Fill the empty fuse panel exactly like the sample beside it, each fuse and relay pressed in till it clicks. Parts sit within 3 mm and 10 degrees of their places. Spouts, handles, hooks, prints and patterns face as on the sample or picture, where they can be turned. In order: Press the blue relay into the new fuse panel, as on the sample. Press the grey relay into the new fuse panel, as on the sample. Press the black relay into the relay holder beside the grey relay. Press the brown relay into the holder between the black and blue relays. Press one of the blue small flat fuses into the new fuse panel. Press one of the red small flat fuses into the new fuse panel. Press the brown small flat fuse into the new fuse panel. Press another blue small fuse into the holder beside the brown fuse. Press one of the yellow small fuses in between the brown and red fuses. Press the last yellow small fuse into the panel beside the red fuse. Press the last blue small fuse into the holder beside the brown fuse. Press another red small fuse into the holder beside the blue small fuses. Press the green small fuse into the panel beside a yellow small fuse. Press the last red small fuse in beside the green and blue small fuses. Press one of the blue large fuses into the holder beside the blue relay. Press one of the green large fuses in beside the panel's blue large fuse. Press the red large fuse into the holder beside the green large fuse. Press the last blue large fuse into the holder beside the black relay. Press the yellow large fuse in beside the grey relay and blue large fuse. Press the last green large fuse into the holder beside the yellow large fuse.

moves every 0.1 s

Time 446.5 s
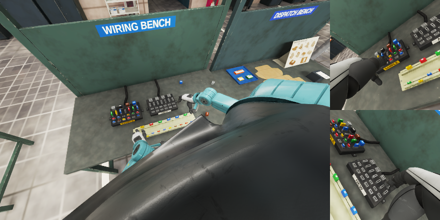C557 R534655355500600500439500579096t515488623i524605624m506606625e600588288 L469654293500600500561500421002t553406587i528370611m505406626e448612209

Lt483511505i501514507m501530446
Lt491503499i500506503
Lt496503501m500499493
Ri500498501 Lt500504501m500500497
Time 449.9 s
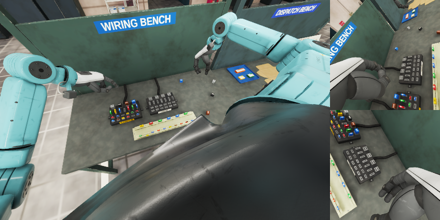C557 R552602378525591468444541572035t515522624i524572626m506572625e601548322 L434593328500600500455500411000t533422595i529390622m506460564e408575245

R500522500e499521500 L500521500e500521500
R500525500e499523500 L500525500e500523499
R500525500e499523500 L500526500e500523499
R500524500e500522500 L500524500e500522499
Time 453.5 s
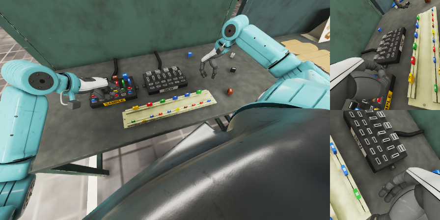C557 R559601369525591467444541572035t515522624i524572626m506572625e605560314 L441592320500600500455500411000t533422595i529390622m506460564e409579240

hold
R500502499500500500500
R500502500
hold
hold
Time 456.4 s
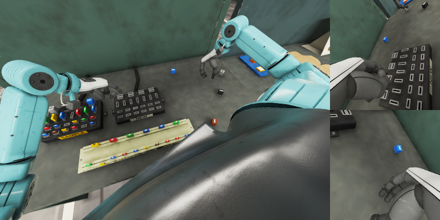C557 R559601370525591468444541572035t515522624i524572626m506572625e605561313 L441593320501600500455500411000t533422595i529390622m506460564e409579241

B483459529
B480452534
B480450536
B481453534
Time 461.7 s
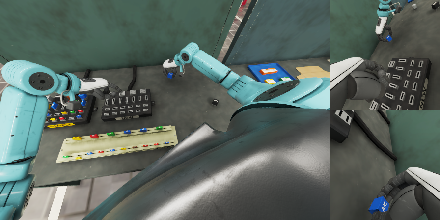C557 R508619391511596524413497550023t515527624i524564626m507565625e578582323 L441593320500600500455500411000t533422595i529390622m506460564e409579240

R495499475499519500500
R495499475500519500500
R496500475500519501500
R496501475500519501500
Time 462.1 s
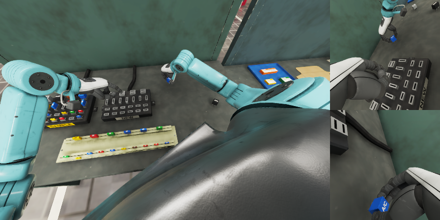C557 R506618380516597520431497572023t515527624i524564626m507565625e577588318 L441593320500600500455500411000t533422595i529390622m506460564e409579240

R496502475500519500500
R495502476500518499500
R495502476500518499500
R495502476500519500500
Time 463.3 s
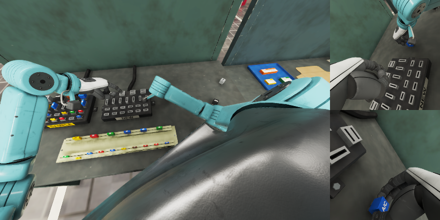C557 R502626354526596506494496600023t515527624i524565626m507565625e557603305 L441593320500600500455500411000t533422595i529390622m506460564e409579240

hold
Rt501510498i499495499m500496499
Rt500499500i500499500m500499500
Ri500501500m500501500
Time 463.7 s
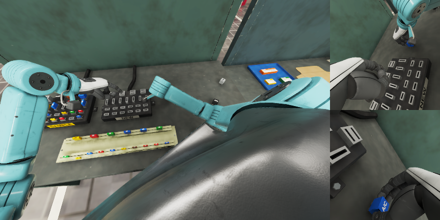C557 R502626354526596506493496600024t515526624i524565626m507566625e557603305 L441593320500600500455500411000t533422595i529390622m506460564e409579240

Rt500499500i500502500m500502500
Rt500499500i500502500m500502500
Rt500498500i500503500m500503500
Rt500493500i500508500m500506500
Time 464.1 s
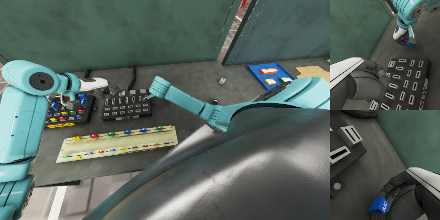C557 R502626354526596506493496600029t515524624i524568626m507568625e557603305 L441593320500600500455500411000t533422595i529390622m506460564e409579240

Rt500495500i500507500m500506500
hold
hold
hold
R500498500t500502500i500498500
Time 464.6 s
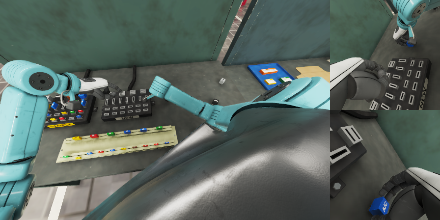C557 R502626354526596506493496600040t515520624i524575626m507574625e558603305 L441593320500600500455500411000t533422595i529390622m506460564e409579240

R500492500m500498500
R500486501
R500487500499497501500
R500492500499493503500
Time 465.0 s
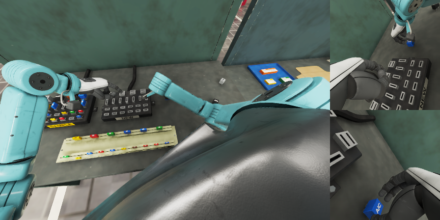C557 R502621354525597506492496600036t515521624i524573626m507572625e557602306 L441593320500600500455500411000t533422595i529390622m506460564e409579240

R501496500500488504500
R502498500499485505500
R501498500498484505500
R501498500498483505500
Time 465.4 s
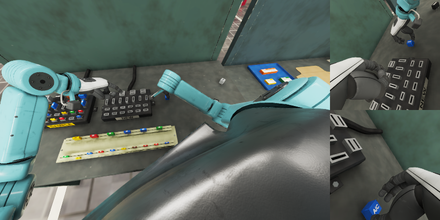C557 R502620354517598509472496596036t515521624i524573626m507572625e565601306 L441593320500600500455500411000t533422595i529390622m506460564e409579240

R501499500498483505500
R501499500498483505500
R501498501497484505500
R501499501497484505500
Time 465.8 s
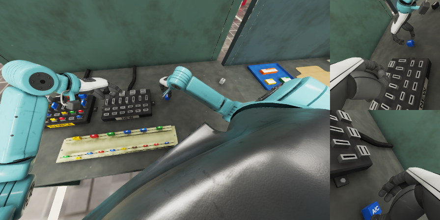C557 R502619354508599508449497586036t515521624i524573626m507572625e575597306 L441593320500600500455500411000t533422595i529390622m506460564e409580240

R502499501497484505500
R502499502496483505500
R501499502496483504500
R500499502496483504500
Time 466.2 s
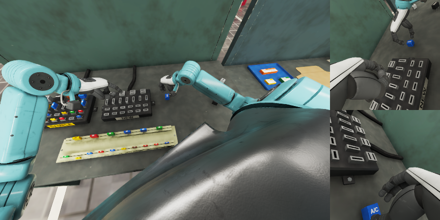C557 R502619355499600504429497570036t515521624i524573626m507572625e584592307 L441593320500600500455500411000t533422595i529390622m506460564e409580240

R501500502495484504500
R501500502495484503500
R500500502495483503500
R500500502495483503500
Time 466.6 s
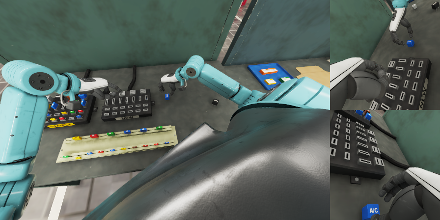C557 R502619355495600497416497554036t515521624i524573626m507572625e587586311 L441593320500600500455500411000t533422595i529390622m506460564e409579240

R500501502495484503500
R500501502495484502500
R500501502495483502500
R500500503494483501500
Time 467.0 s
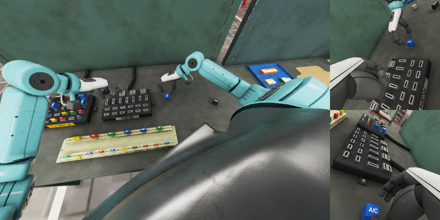C557 R502619356493599487404497528036t515521624i524573626m507572625e586583316 L441593320500600500455500411000t533422595i529390622m506460564e409579240

R500501502494483501500
R500501502495483501500
R500501502494483500500
R499500502494484500500
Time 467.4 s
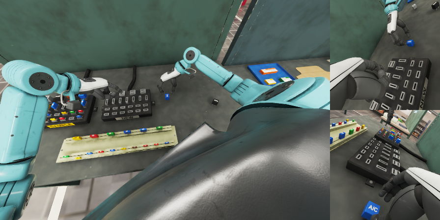C557 R503619357497597477400497503036t515521624i524573626m507572625e579583321 L441593320500600500455500411000t533422595i529390622m506460564e409579240

R499500501497489500500
R500500500499496500500
hold
R500500500
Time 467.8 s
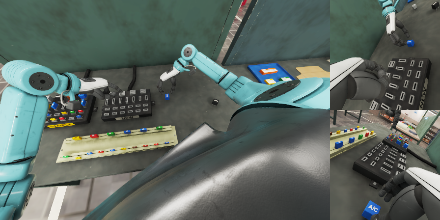C557 R503619357499596474400497494036t515521624i524573626m507572625e576582323 L441593320500600500455500411000t533422595i529390622m506460564e409579240

hold
hold
R500504497500499500500 L503505507500501500500
R501508494500498499500 L507510515500503500500
R501512494500498499500 L510515522500505500500
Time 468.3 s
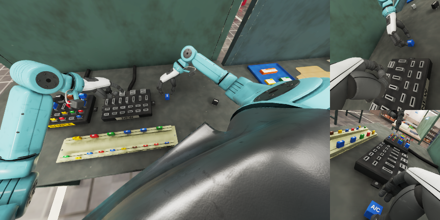C557 R503621355500596474400498492036t515521624i524573626m507572625e576583323 L442595323500600500453500412000t533422595i529390622m506460564e411579242

R501513496t500503500i500495500m500497500 L511517525500505500500
R501511498t500505500i500493500m500495500 L509514522500504500500
R500507500i500493500m500495500 L507509515501503500500
Rt500505500i500493500m500495500 L503504507
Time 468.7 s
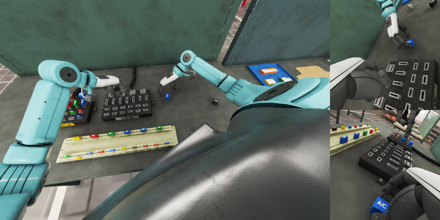C557 R503625354500596474400498492028t515525624i524567626m507569625e576584321 L446600331500600499448500415000t533422595i529390622m506460564e416577248

R500501500t500504500i500493500m500495500
Rt500504500m500495500 L500500500
Rt500499500i499499499m500495500
Rt501505499i499495498m500498499
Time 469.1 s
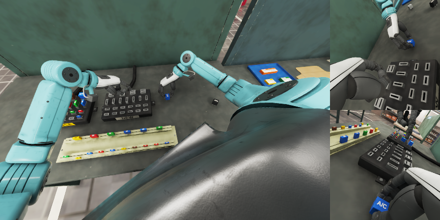C557 R503626354500597474400498492022t515526625i524562626m507563626e576584322 L446601332500600500447500415000t533422595i529390622m506460564e416577248

R500499500t501513497i499492498m499496498
R500493500500501500500t502520494i498489497m499494497
R498485500500504501500t502521494m499493497
R495484501501510501500i498488497m500492497
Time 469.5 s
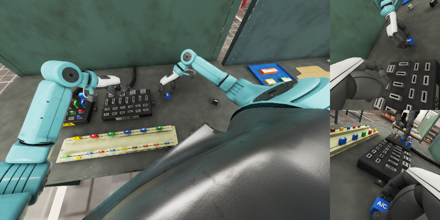C557 R503622354499597474400498494019t514528624i524561626m506563625e577583322 L446601332500600500447500415000t533422595i529390622m506460564e416577248

R492486502500516500500i498488496
R488488502500519500500
R486490502500520501500
R486492502500519501500
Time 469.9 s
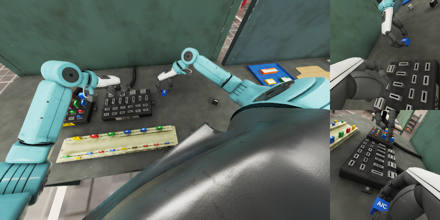C557 R498617355492597475402497520019t514528624i524561626m507562625e580584320 L446601332500600500447500415000t533422595i529390622m506460564e416577248

R485492502500519500500
R485492502500519500500
R485493502500519501500
R485494502500519501500
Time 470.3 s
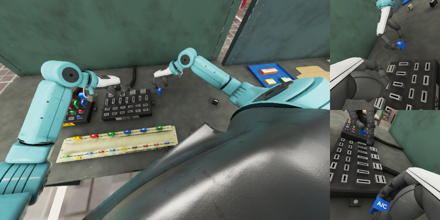C557 R491614356485597479412497547019t514528624i524561626m507562625e579585319 L446601332500600500447500415000t533422595i529390622m506460564e416577248

R484494503500520500500
R483494503500520500500
R484495502500519500500
R484495502500519500500
